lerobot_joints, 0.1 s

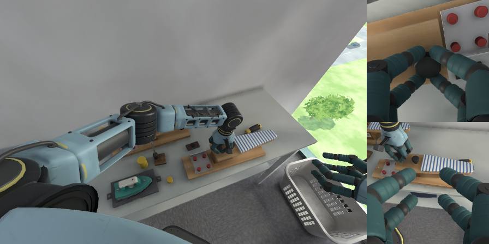R joints 35 103 -59 129 146 -18 18, 433 -252 1155, 55 65 -53, 76 -65 0, 26, tips 19 -21 131, 19 21 131, -19 21 131, -19 -21 131. L joints 62 6 -86 57 66 -76 -11, 512 18 931, -1 -1 -100, -45 89 0, 3, tips 20 9 130, 19 -11 131, -19 -10 130, -19 10 131. Torso joints 877. Base. Head 23 52. Camera 123 26 1570, 57 24 -79, 39 -92 0
{"right_j1.pos": 34.9, "right_j2.pos": 103.2, "right_j3.pos": -59.3, "right_j4.pos": 129.3, "right_j5.pos": 146.0, "right_j6.pos": -17.8, "right_j7.pos": 17.9, "right_grip.pos": 23, "right_thumb_x.pos": 18.6, "right_thumb_y.pos": -20.9, "right_thumb_z.pos": 131.0, "right_index_x.pos": 18.6, "right_index_y.pos": 20.9, "right_index_z.pos": 131.3, "right_middle_x.pos": -18.6, "right_middle_y.pos": 20.5, "right_middle_z.pos": 131.1, "right_ring_x.pos": -18.6, "right_ring_y.pos": -20.9, "right_ring_z.pos": 131.0, "left_j1.pos": 62.0, "left_j2.pos": 6.4, "left_j3.pos": -85.7, "left_j4.pos": 57.1, "left_j5.pos": 66.4, "left_j6.pos": -75.7, "left_j7.pos": -10.6, "left_grip.pos": 3, "left_thumb_x.pos": 19.5, "left_thumb_y.pos": 9.0, "left_thumb_z.pos": 129.9, "left_index_x.pos": 18.6, "left_index_y.pos": -10.6, "left_index_z.pos": 130.6, "left_middle_x.pos": -18.6, "left_middle_y.pos": -10.4, "left_middle_z.pos": 130.4, "left_ring_x.pos": -18.6, "left_ring_y.pos": 10.4, "left_ring_z.pos": 130.6, "t1.pos": 876.8, "forward.pos": 0.0, "left.pos": 0.0, "turn_left.pos": 0.0, "pan.pos": 23.0, "tilt.pos": 51.7}

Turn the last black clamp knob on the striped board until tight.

{"right_j1.pos": 34.7, "right_j2.pos": 103.3, "right_j3.pos": -59.1, "right_j4.pos": 129.4, "right_j5.pos": 145.8, "right_j6.pos": -17.8, "right_j7.pos": 18.2, "right_grip.pos": 23, "right_thumb_x.pos": 19.0, "right_thumb_y.pos": -21.0, "right_thumb_z.pos": 131.1, "right_index_x.pos": 18.6, "right_index_y.pos": 21.5, "right_index_z.pos": 131.4, "right_middle_x.pos": -18.6, "right_middle_y.pos": 21.3, "right_middle_z.pos": 130.5, "right_ring_x.pos": -18.6, "right_ring_y.pos": -21.4, "right_ring_z.pos": 131.2, "left_j1.pos": 63.3, "left_j2.pos": 6.3, "left_j3.pos": -87.9, "left_j4.pos": 56.9, "left_j5.pos": 68.2, "left_j6.pos": -75.1, "left_j7.pos": -43.7, "left_grip.pos": 0, "left_thumb_x.pos": 18.9, "left_thumb_y.pos": 3.0, "left_thumb_z.pos": 127.6, "left_index_x.pos": 18.6, "left_index_y.pos": 1.5, "left_index_z.pos": 125.2, "left_middle_x.pos": -18.6, "left_middle_y.pos": 1.5, "left_middle_z.pos": 125.2, "left_ring_x.pos": -18.6, "left_ring_y.pos": -1.9, "left_ring_z.pos": 125.2, "t1.pos": 876.5, "forward.pos": 0.0, "left.pos": 0.0, "turn_left.pos": 0.0, "pan.pos": 23.0, "tilt.pos": 51.7}
